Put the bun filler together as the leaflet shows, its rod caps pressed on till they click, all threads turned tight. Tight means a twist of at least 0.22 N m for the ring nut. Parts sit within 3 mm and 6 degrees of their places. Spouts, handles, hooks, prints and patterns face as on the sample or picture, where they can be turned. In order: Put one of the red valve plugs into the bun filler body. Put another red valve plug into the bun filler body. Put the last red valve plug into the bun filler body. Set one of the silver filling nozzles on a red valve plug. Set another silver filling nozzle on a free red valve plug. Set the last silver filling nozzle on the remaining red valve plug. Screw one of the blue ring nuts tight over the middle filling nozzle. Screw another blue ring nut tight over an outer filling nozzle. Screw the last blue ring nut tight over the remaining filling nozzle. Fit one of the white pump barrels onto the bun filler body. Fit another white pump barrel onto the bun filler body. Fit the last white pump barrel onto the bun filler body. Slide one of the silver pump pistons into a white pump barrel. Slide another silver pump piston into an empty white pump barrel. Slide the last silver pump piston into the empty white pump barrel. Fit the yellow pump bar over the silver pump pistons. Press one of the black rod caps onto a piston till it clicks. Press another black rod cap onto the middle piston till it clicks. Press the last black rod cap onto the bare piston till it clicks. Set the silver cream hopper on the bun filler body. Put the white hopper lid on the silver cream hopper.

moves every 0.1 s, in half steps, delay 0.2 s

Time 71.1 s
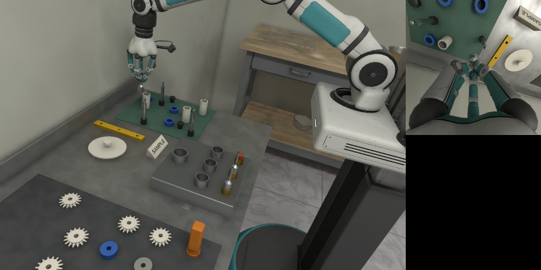C533 R466611508499600500422500437003t500491647i508498650m506508648r494508648l491498649e557509479

R592508433
R592508433
R592508435
R592508435
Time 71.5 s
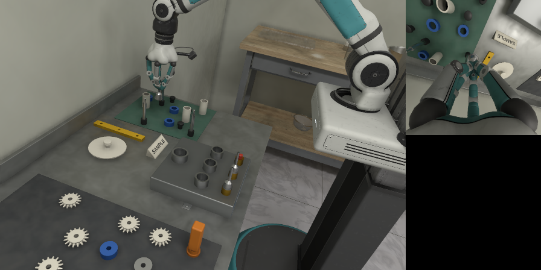C533 R485612493499600501422500437003t500491647i508498650m506508648r494508648l491498649e568494472

R592510435l520508486
R592510433
R592508433
R590508435
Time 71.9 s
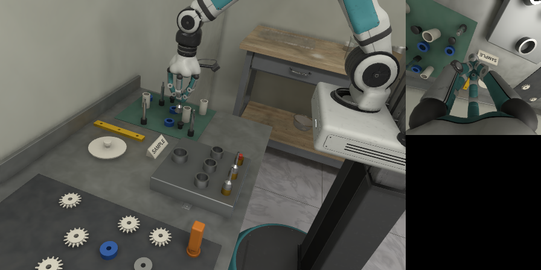C533 R504615478499600501423500437003t500491647i508498650m506508648r494508648l491498649e580484465

R590508435
R590508435
R592508433
R592508433
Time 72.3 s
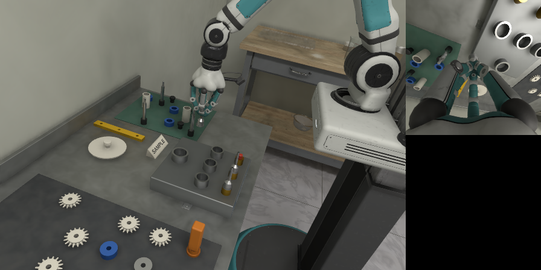C533 R521617466499600501422500437003t500491647i508498650m506508648r494508648l491498649e591477459

R590508435
R583508441
R573506449t500509495i480508487m487485488
R551512464
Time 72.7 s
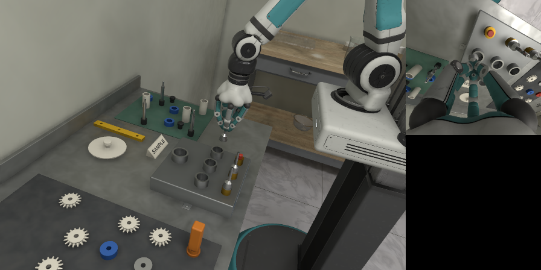C533 R540619451499600501422500437003t500491647i508498650m506508648r494508648l491498649e602474454

R527520482
R509518496
hold
hold
